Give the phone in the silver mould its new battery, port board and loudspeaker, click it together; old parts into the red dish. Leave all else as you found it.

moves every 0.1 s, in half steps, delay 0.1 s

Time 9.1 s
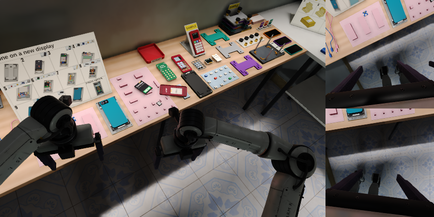C554 R536684323500600500596500528128e608630308 L458668312500600500596500528128e422613247

hold
R500496500 L500496500
R500482500e500482500 L500482500e500482500
R500466500e500464500 L500466500e500464500
R500454500e500456500 L500452500e500456500
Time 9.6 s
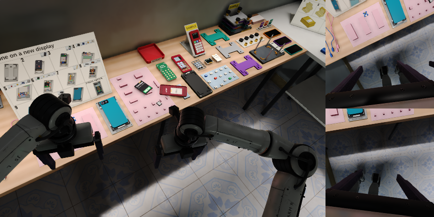C554 R536681323500600500596500528128e608628308 L458665312500600500596500528128e423612247

R500448500e498454499 L500448500e502456501
R500450500e498456499 L500452500e502456501
R500456500e500458500 L500458500e500458500
R500460500e500458500 L500458500e500458500
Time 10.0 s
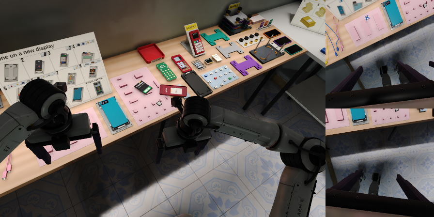C554 R536670323500600500596500528128e608618308 L458655312500600500596500528128e423602247

R500460500e500458500 L500460500e500458500
R500470500e502462501 L500470500e498460499
R500486500e502476501 L500486500e496474500
hold
